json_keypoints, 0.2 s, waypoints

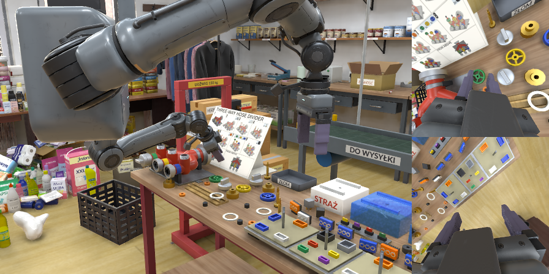R 529 -78 353, 0 0 -100, 0 -100 0, 94. L 409 554 134, 47 41 -78, 1 -89 -46, 32. Base. Camera 159 -923 606, 13 96 -25, 99 -13 -2
{"right": {"points": [528.5, -77.5, 472.8, 528.6, -20.6, 352.8, 528.5, -134.6, 352.9]}, "left": {"points": [352.8, 505.6, 228.6, 409.3, 531.3, 122.6, 408.7, 577.6, 146.3]}, "base": [0.0, 0.0, 0.000]}

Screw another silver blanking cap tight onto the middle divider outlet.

{"right": {"points": [529.0, -77.8, 473.1, 528.9, -20.8, 353.0, 528.9, -134.8, 353.1]}, "left": {"points": [401.2, 512.2, 237.5, 446.2, 524.1, 123.9, 440.0, 573.6, 138.5]}, "base": [0.1, 0.0, 0.000]}
